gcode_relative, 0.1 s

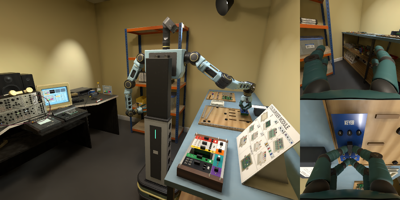R 342 -660 927, 25 1 -97, -2 100 0, 5, tips 19 -11 130, 19 11 130, -19 5 130, -19 -5 130. L 210 257 848, 83 -54 9, -55 -84 4, 112, tips 19 66 131, 19 -66 131, -19 -66 131, -19 66 131. Base. Camera -1197 -470 1401, 86 43 -28, 44 -90 -2

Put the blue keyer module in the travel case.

T1 G91 G1 X-1.0 Y0.7 Z1.0 A0.0 B0.0 C0.0 S0.0
T2 G91 G1 X-1.1 Y0.9 Z0.3
M100 (base) -16.7 11.3 0.0
